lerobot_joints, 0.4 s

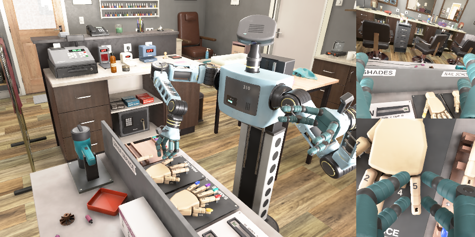R joints 99 37 -109 114 -110 68 -15, 482 -91 67, 35 5 -93, 14 -99 0, 12, tips 19 -14 131, 19 15 131, -19 15 131, -19 -15 131. L joints -3 45 61 123 97 -73 85, 423 431 393, 92 -40 -7, -37 -90 24, 112, tips 19 66 131, 19 -66 131, -19 -66 131, -19 66 131. Torso joints 664. Base. Camera 1051 706 704, -57 -71 -42, -78 62 1
{"right_j1.pos": 99.3, "right_j2.pos": 37.1, "right_j3.pos": -109.4, "right_j4.pos": 114.3, "right_j5.pos": -109.7, "right_j6.pos": 67.6, "right_j7.pos": -15.4, "right_grip.pos": 11, "right_thumb_x.pos": 18.9, "right_thumb_y.pos": -14.0, "right_thumb_z.pos": 131.1, "right_index_x.pos": 18.6, "right_index_y.pos": 14.6, "right_index_z.pos": 131.1, "right_middle_x.pos": -18.6, "right_middle_y.pos": 15.0, "right_middle_z.pos": 130.7, "right_ring_x.pos": -18.6, "right_ring_y.pos": -15.1, "right_ring_z.pos": 131.0, "left_j1.pos": -2.5, "left_j2.pos": 45.0, "left_j3.pos": 61.1, "left_j4.pos": 122.6, "left_j5.pos": 97.3, "left_j6.pos": -73.1, "left_j7.pos": 84.9, "left_grip.pos": 100, "left_thumb_x.pos": 18.6, "left_thumb_y.pos": 66.1, "left_thumb_z.pos": 131.0, "left_index_x.pos": 18.6, "left_index_y.pos": -66.1, "left_index_z.pos": 131.0, "left_middle_x.pos": -18.6, "left_middle_y.pos": -66.1, "left_middle_z.pos": 131.0, "left_ring_x.pos": -18.6, "left_ring_y.pos": 66.2, "left_ring_z.pos": 131.0, "t1.pos": 663.5, "forward.pos": 0.0, "left.pos": 0.0, "turn_left.pos": 0.0}

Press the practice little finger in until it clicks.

{"right_j1.pos": 97.8, "right_j2.pos": 37.7, "right_j3.pos": -111.4, "right_j4.pos": 116.1, "right_j5.pos": -122.6, "right_j6.pos": 64.0, "right_j7.pos": -10.0, "right_grip.pos": 0, "right_thumb_x.pos": 18.9, "right_thumb_y.pos": -6.5, "right_thumb_z.pos": 131.1, "right_index_x.pos": 18.6, "right_index_y.pos": 7.2, "right_index_z.pos": 131.1, "right_middle_x.pos": -18.6, "right_middle_y.pos": 9.0, "right_middle_z.pos": 130.7, "right_ring_x.pos": -18.6, "right_ring_y.pos": -7.9, "right_ring_z.pos": 130.9, "left_j1.pos": -2.5, "left_j2.pos": 45.0, "left_j3.pos": 61.1, "left_j4.pos": 122.6, "left_j5.pos": 97.3, "left_j6.pos": -73.1, "left_j7.pos": 84.9, "left_grip.pos": 100, "left_thumb_x.pos": 18.6, "left_thumb_y.pos": 66.1, "left_thumb_z.pos": 131.0, "left_index_x.pos": 18.6, "left_index_y.pos": -66.2, "left_index_z.pos": 131.0, "left_middle_x.pos": -18.6, "left_middle_y.pos": -66.2, "left_middle_z.pos": 131.0, "left_ring_x.pos": -18.6, "left_ring_y.pos": 66.2, "left_ring_z.pos": 131.0, "t1.pos": 663.5, "forward.pos": 0.0, "left.pos": -0.2, "turn_left.pos": 0.0}
